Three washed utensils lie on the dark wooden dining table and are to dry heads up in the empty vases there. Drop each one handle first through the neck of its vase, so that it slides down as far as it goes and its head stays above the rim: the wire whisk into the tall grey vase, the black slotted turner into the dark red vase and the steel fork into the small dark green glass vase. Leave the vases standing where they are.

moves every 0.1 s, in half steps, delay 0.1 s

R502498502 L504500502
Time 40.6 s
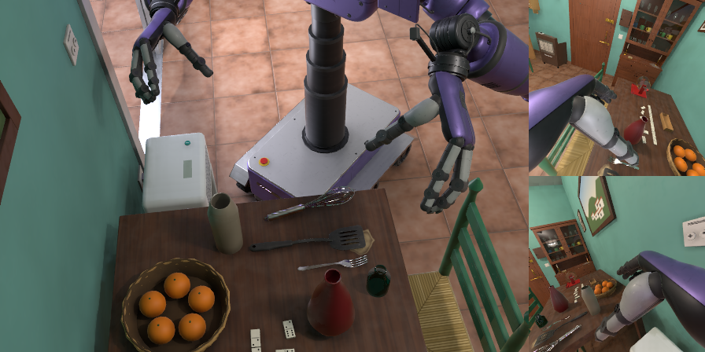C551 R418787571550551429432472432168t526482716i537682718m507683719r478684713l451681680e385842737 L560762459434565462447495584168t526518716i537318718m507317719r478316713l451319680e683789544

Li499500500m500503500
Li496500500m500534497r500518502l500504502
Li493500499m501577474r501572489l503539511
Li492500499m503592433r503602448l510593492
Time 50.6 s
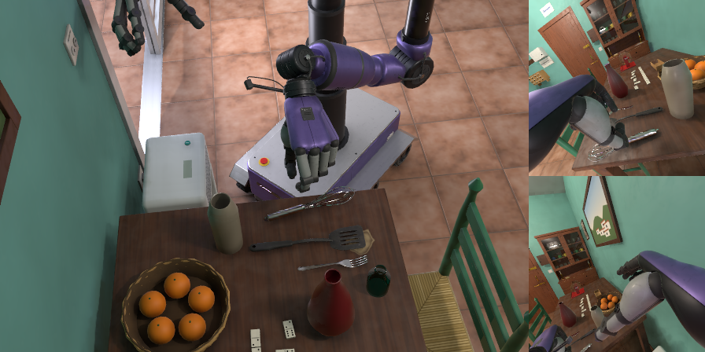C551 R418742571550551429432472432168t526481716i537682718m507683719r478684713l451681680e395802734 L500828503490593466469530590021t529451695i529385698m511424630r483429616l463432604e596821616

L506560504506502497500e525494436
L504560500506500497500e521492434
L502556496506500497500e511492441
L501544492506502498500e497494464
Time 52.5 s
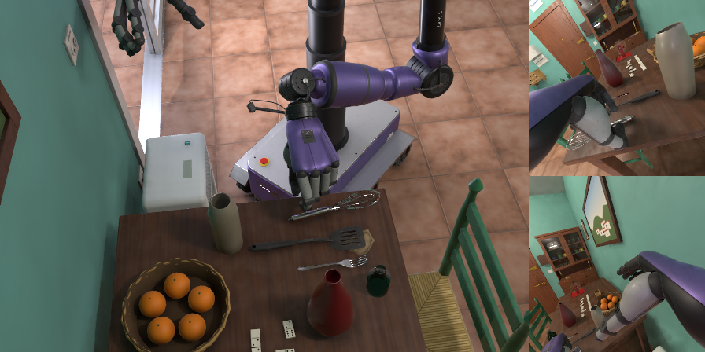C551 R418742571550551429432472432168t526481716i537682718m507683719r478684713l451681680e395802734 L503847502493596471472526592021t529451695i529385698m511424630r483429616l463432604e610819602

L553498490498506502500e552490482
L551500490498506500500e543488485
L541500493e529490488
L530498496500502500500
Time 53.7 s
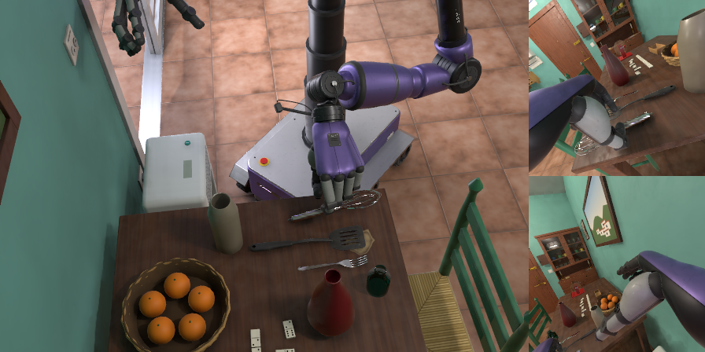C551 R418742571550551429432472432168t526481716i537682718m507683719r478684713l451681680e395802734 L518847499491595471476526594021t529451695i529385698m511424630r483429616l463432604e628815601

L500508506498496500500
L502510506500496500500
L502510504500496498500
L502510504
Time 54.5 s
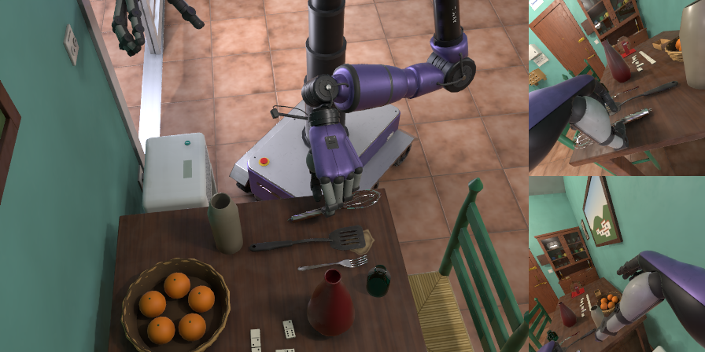C551 R418742571550551429432472432168t526481716i537682718m507683719r478684713l451681680e395802734 L518852500493595470472527592021t529451695i529385698m511424630r483429616l463432604e625817604

L502510502
L502510502
L502510502
L502508500
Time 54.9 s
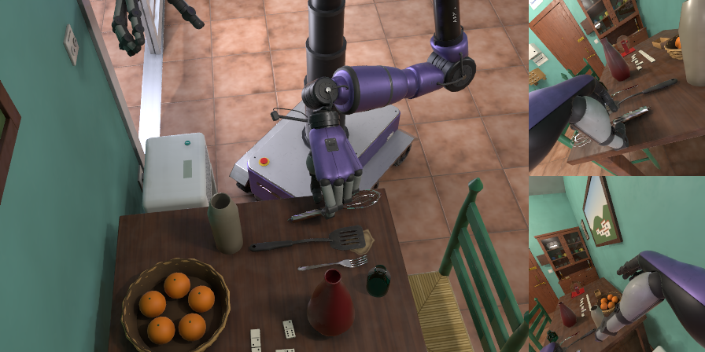C551 R418742571550551429432472432168t526481716i537682718m507683719r478684713l451681680e395802734 L518855500493595471472527592021t529451695i529385698m511424630r483429616l463432604e626817605

L502508500e487502483
L502510502
L500510502
L500510502
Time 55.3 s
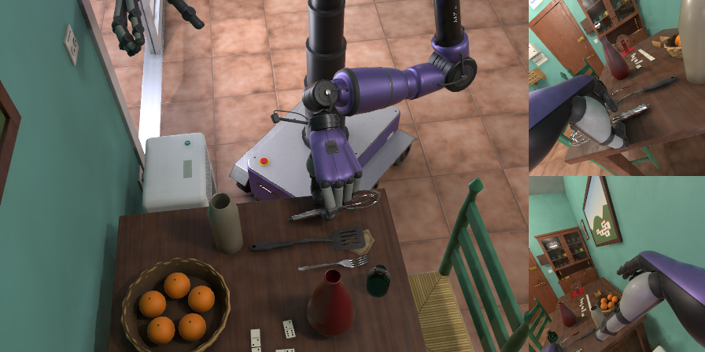C551 R418742571550551429432472432168t526481716i537682718m507683719r478684713l451681680e395802734 L518857500493595470472527592021t529451695i529385698m511424630r483429616l463432604e626817605

L502510500
L504510500
R502498502 L502498502
Lt500500501
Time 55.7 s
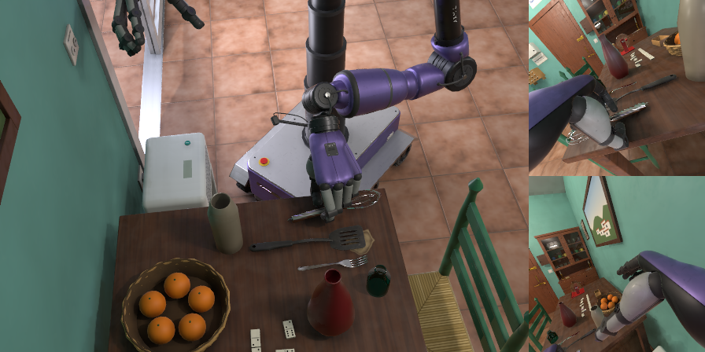C551 R418742571550551429432472432168t526482716i537682718m507683719r478684713l451681680e395802734 L518859500493595471472526592021t529451695i529385698m511424630r483429616l463432604e626817605

hold
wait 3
Lt500499500i500501500
Lt500494500i500505500
hold
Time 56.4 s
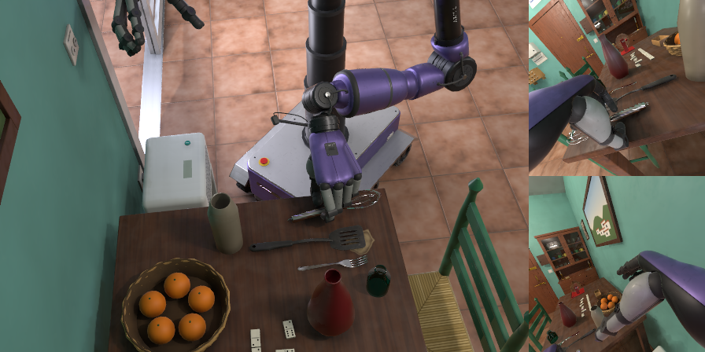C551 R418742571550551429432472432168t526481716i537682718m507683719r478684713l451681680e395802734 L518859500493595471472526592020t529451696i529385698m511424630r483429616l463432604e626817605

Li500505500
Lt500498500i500505500m500499500
Lt500498500i501505500
Lt500498500i501506500
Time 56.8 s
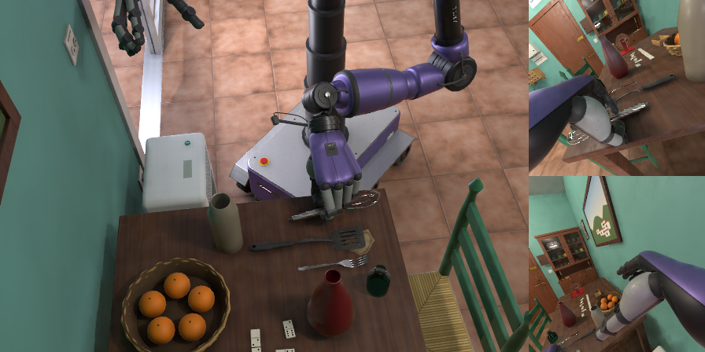C551 R418742571550551429432472432168t526481716i537682718m507683719r478684713l451681680e395802734 L518859500493595471472526592012t529445696i530390698m511424630r483429616l463432604e626817605

Lt500497500i501506500
Lt500497500i500506500
Lt500497500i500506500
Lt500497500i500506500
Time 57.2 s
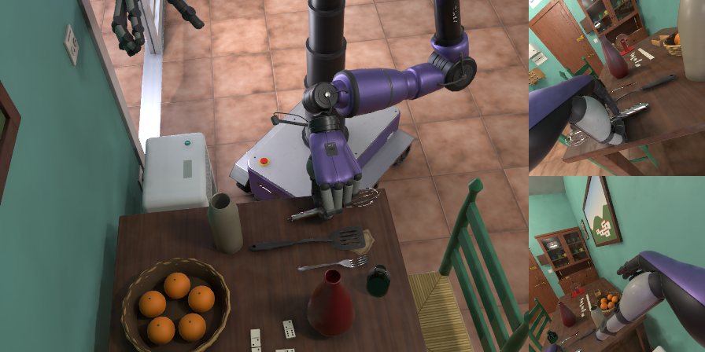C551 R418742571550551429432472432168t526482716i537682718m507683719r478684713l451681680e395802734 L518859500493595471472527592006t529442696i531397699m511424630r483429616l463432604e626817605

Lt500501500i500502499
L502500500t501492496i502510494m500500497r500500497l501499497
Lt502483492i504518489m500501494r500500495l501499495
Lt503477490i505522487r500500495
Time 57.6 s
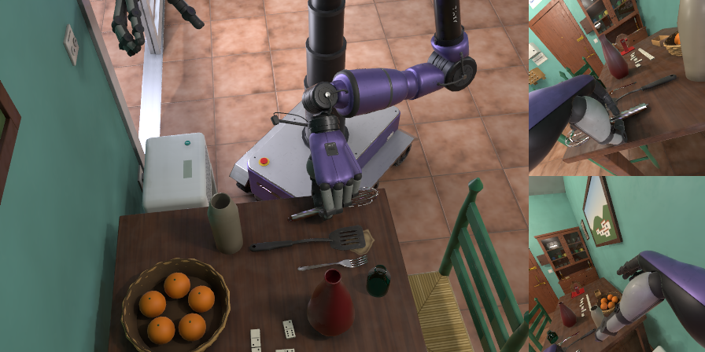C551 R418742571550551429432472432168t526481716i537682718m507683719r478684713l451681680e395802734 L518859500493595471472527592003t529441696i531400698m511424629r483429615l463432604e626817605

L502498502i504521489m500500494r500500495l501499496
Lt503478492i503522489m500500494r500499495l501499496
Lm500500494r500499495l501499496
L500500500m500500495r499499495l500499496
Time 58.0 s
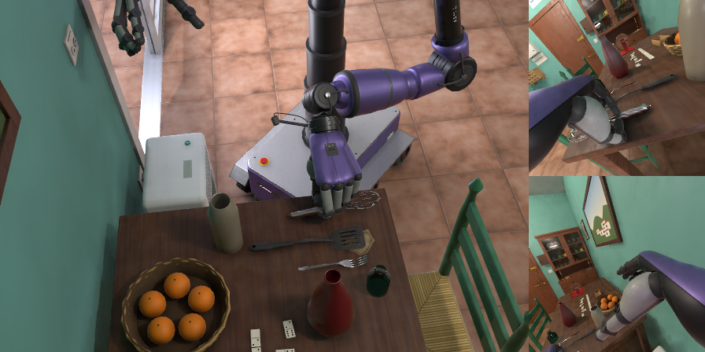C551 R418742571550551429432472432168t526481716i537682718m507683719r478684713l451681680e395802734 L518859500493595470472527592000t529439694i533401697m511424621r483429608l463430597e626817605

Lm500500495r499499495l500499496
Lm500500495r499499495l500499496
Lm500499496r500499496l500499496
Lm500498497r500498497l500499497
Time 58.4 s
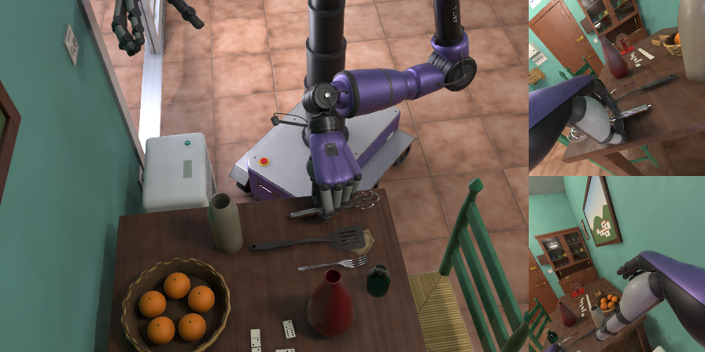C551 R418742571550551429432472432168t526481716i537682718m507683719r478684713l451681680e395802734 L518860499493595470472527592000t529439695i533401698m511424614r483428602l462428592e626817605

hold
Lm500498498r499497498l500499499
hold
L502486502
L502466504498502498500
